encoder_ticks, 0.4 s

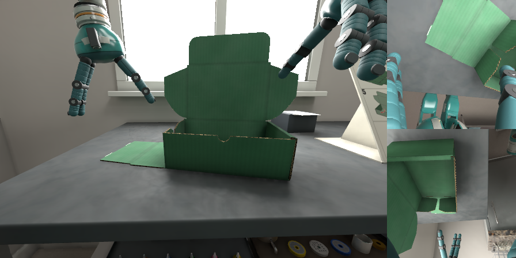R joints 110 83 -64 121 -69 71 72, 447 -131 176, 11 41 -91, -99 12 -7, 126, tips 0 -98 130, 12 100 131, -12 100 131. L joints 135 76 -106 101 -61 73 -25, 514 212 132, -1 -17 -99, 36 -92 15, 126, tips 0 76 146, 12 -75 147, -12 -79 146. Torso joints 396. Base. Camera 190 9 153, 97 9 -23, 9 -100 0
3300,2989,1317,3430,1266,2852,2862,126,0,-98,130,12,100,131,-12,100,131,3583,2916,845,3192,1357,2873,1766,126,0,76,146,12,-75,147,-12,-79,146,396,0,0,2048

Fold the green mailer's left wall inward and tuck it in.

3300,2989,1317,3430,1266,2852,2862,0,0,38,132,12,13,156,-12,14,156,3583,2916,845,3192,1357,2873,1766,126,0,76,146,12,-75,147,-12,-75,146,396,0,0,2048
